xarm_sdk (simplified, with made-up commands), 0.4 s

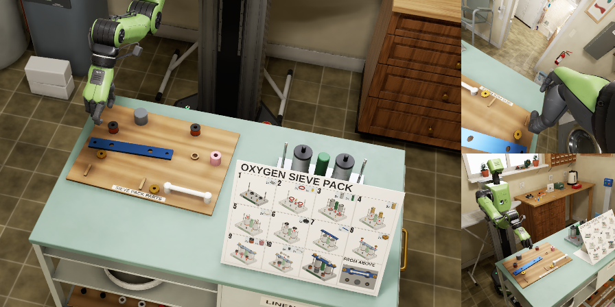R 751 -145 231, 7 2 -100, 100 -1 7, 32, tips 16 14 110, 16 79 111, 7 44 75, -10 41 66. Base. Camera 1790 431 1500, -62 -13 -78, -26 96 4
arm.set_servo_cartesian([751.3, -145.1, 230.8, 176.2, -1.2, 89.7])
arm.set_gripper_position(281)
arm.move_thumb(16.2, 14.4, 109.6)
arm.move_index(16.1, 78.7, 110.8)
arm.move_middle(6.6, 43.6, 74.8)
arm.move_ring(-9.8, 40.5, 65.5)
base.move(0.0, 0.0, 0.0)

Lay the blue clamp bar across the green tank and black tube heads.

arm.set_servo_cartesian([725.7, -133.4, 147.9, 178.1, -0.9, 92.1])
arm.set_gripper_position(218)
arm.move_thumb(15.4, 18.8, 107.2)
arm.move_index(16.2, 75.4, 107.2)
arm.move_middle(6.6, 43.6, 72.8)
arm.move_ring(-9.8, 40.9, 65.0)
